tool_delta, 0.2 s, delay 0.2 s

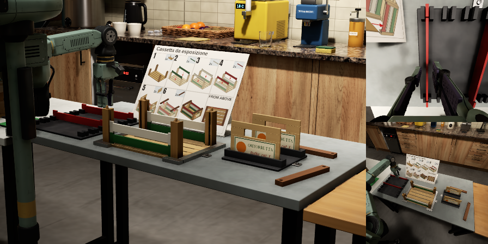R -280 463 2215, 0 100 1, -61 1 -79, 26. Base. Camera 522, 0 24 97, 100 -1 0

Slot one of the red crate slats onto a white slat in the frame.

R501501530499500499500
